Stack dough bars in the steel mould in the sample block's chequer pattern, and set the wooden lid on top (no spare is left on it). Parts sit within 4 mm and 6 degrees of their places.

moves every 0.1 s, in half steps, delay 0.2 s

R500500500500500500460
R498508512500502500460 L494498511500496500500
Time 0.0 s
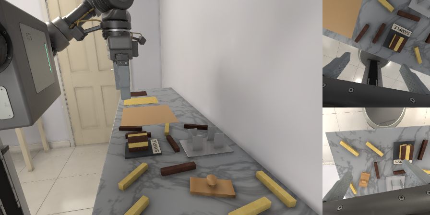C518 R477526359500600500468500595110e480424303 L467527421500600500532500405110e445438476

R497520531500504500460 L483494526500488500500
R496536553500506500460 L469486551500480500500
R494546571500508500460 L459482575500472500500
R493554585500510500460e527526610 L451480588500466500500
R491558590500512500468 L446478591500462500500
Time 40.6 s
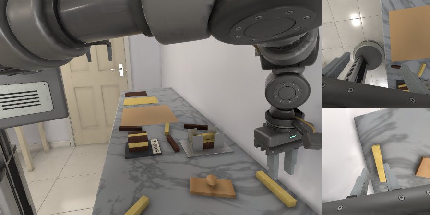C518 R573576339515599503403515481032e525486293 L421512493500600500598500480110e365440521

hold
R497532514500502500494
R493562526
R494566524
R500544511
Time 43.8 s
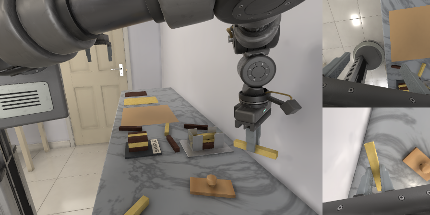C518 R563567358512599504428512431016e528480303 L421512493500600500598500480110e365440521

R468498554496460501500
R466500555498460501500
R468500554498460501500
R470500553498460501500
R468500554496460500500e504488548
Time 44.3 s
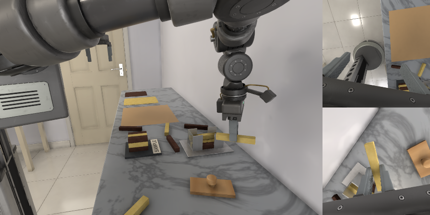C518 R555567371511599505457509410016e530478312 L421512493500600500598500480110e365440521

R468500554497460499500e503486551
R468500554497460499500
R468502554498460501500
R470504549498462501500
R474502543498466501500
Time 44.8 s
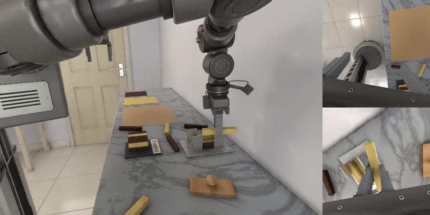C518 R547567384509599506490507401016e531476324 L421512493500600500598500480110e365440521

R479502534498472501500
R484502526500480500500
R490504517500488500500
R495506509
R497506503
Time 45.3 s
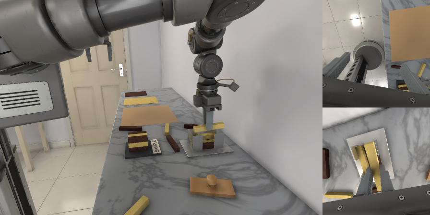C518 R542568393507600506514505401016e531475333 L421512493500600500598500480110e365440521

hold
hold
hold
R499502498493500499500
R501506497488500496500
R499510498488500496500
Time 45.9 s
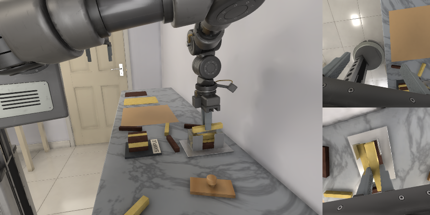C518 R541569394507600506515505401016e531476334 L421512493500600500598500480110e365440521

R498514501
R497516499
R499522496
R500540496499500509500
R501558497498500516500
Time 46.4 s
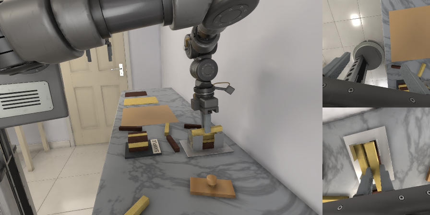C518 R541572394509600500515498401016e531477339 L421512493500600500598500480110e365440521

R501552497
R500532496500500504510
R500510496501500502509
hold
hold
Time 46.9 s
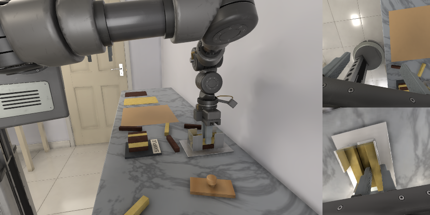C518 R541582393501600498515498401026e532484341 L421512493500600500598500480110e365440521

hold
hold
hold
hold
hold
hold
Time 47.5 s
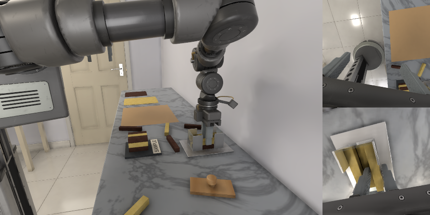C518 R541582393501600499515499401025e532485340 L421512493500600500598500480110e365440521

R500476500500500500507
R498450501e495462498
R490426506e491442495
R476422514500504500500e490446502
R447444534500506500500
R421474551500508500500
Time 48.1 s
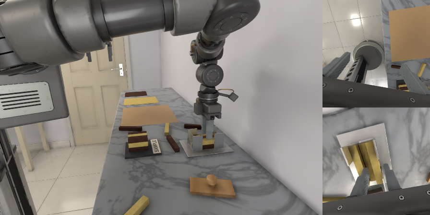C518 R541574393501600499515499401032e531478339 L421512493500600500598500480110e365440521

R406496561500510500500
R401500565500510500500e485496571
R401500564500510500500e476482581
R400500562501510502500e471478583
R400500562501510502500
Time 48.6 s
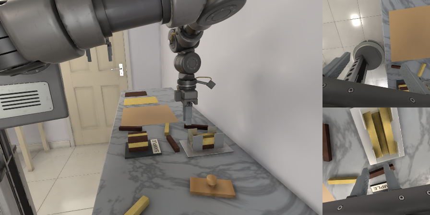C518 R522567405501600499508499400032e528474350 L421512493500600500598500480110e365440521

R402500561501510502500
R402500563500510500500
R402500563500510500500
R401500564503510501500
R401500564503510501500
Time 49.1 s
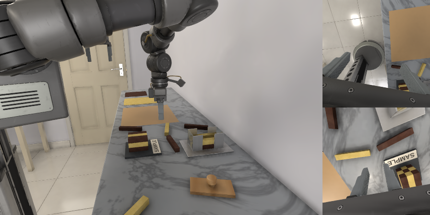C518 R498567420501600499500499400032e521472370 L421512493500600500598500480110e365440521

R400500562501510502500
R405502560500510500500e434504583
R421518549500508500500
R443534536500506500500
R469544519501506502500
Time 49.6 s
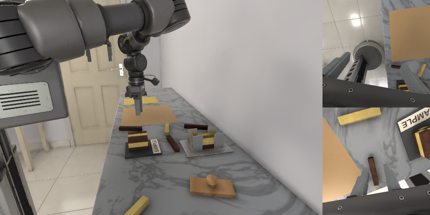C518 R474567436500600500491500400032e507474391 L421512493500600500598500480110e365440521

R488540509
R499528503
R499516498
R500506500
hold
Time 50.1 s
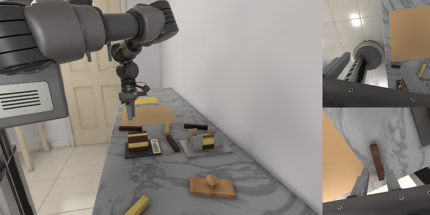C518 R466575441500600500487499401032e502481399 L421512493500600500598500480110e365440521

hold
hold
R490526497502500499494
R481550497
R481556497500500500496
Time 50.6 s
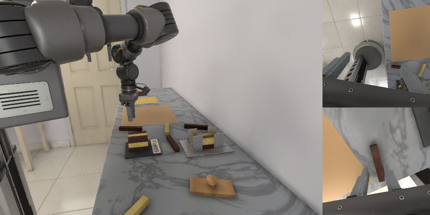C518 R466576441500600500487500401032e502482399 L421512493500600500598500480110e365440521

R491540499
R498522501
hold
hold
R501498497500500500494
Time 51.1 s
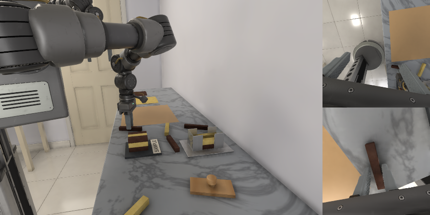C518 R463586441500600500487500401025e500490401 L421512493500600500598500480110e365440521

hold
R500500500500500500494
hold
R500496500
R500474500500500500494
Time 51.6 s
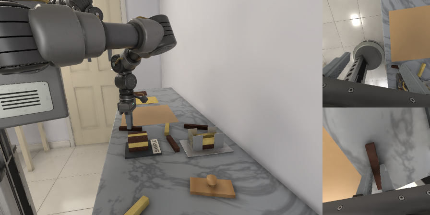C518 R463586441500600500487500401017e500490401 L421512493500600500598500480110e365440521

R504448499
R518426491500496500500
R537418479501492497500e523428465
R565428463501490497500
R586446450499490498500
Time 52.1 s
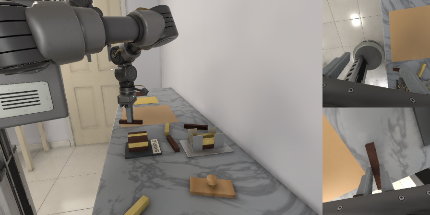C518 R465576440500600500489500401016e502484399 L421512493500600500598500480110e365440521

R601466445499490498500
R604482443499490496500
R607492440500490496500
R607498440500490496500
R605498440501490497500e541490415
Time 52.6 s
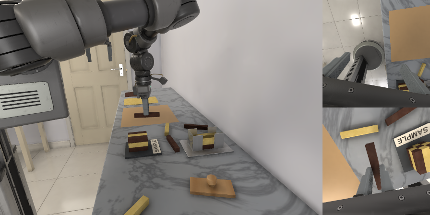C518 R487565428503600501497501400016e514472382 L421512493500600500598500480110e365440521

R605500440499490498500e534490419
R606500442499490496500
R606500442499490496500
R606500442500490496500
R604500441501490497500
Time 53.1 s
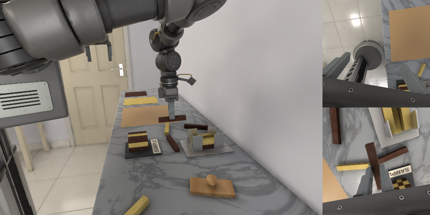C518 R514565413505600501506501400016e524470361 L421512493500600500598500480110e365440521

R593502448501490497500
R581504455499492496500
R560504467499494496500e504498473
R542504477499496498500e501498482
R523504488
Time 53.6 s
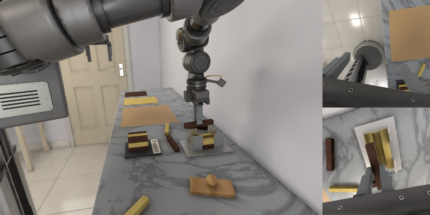C518 R537566400507600501514500401016e529471345 L421512492500600500598500480110e365440521

R510506494
hold
hold
hold
R498500501
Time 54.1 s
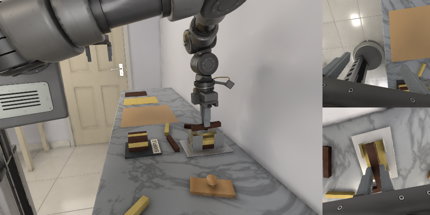C518 R541567398507600501515500401016e529472342 L421512493500600500598500480110e365440521

hold
hold
hold
R498500501
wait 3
R499508498
R499516498
R499520498
R500520500
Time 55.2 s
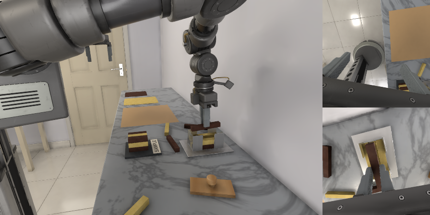C518 R541568398507600501515500401016e529472342 L421512493500600500598500480110e365440521

R500526500499500507500
R500534500497500514500
R500540500497500514500
R500540500
R500524500
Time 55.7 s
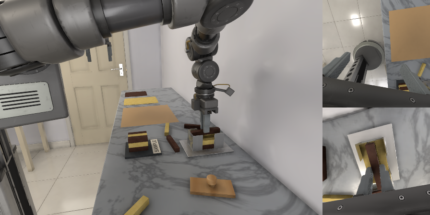C518 R541574398503600500515500401016e530477344 L421512493500600500598500480110e365440521

hold
hold
R500502500500500500510
R500502500500500500507
hold
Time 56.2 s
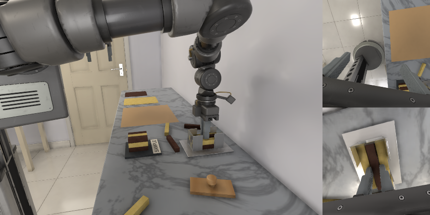C518 R541579398500600500515500401016e530481345 L421512493500600500598500480110e365440521

hold
R500500500500500500509
R500484506500504500500
R502464516500510500500
R504454542500518500500
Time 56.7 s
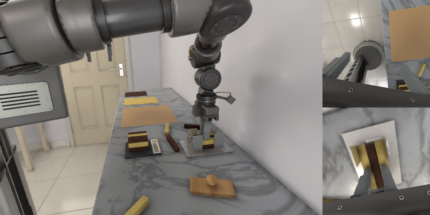C518 R541579398500600500515500401023e530481345 L421512493500600500598500480110e365440521

R503458566500522500500
R504470591500526500500
R507484603500528500500
R507496609500528500500
R506504605500528500500
